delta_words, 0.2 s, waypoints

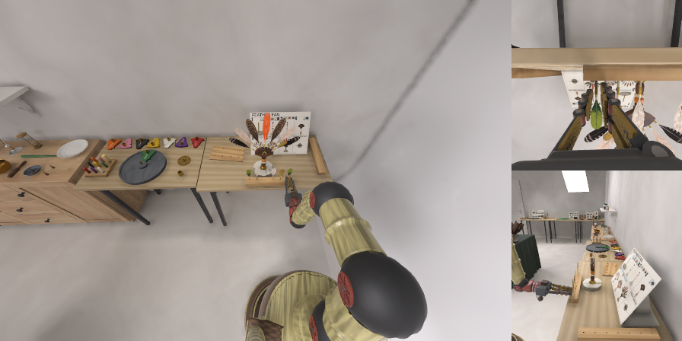R 208 878 604, -2 17 99, -100 4 -3, 16. Base. Camera 938, 0 79 62, 100 0 0

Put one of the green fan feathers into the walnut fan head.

R up 1 away 11 tipright 1 B500500500
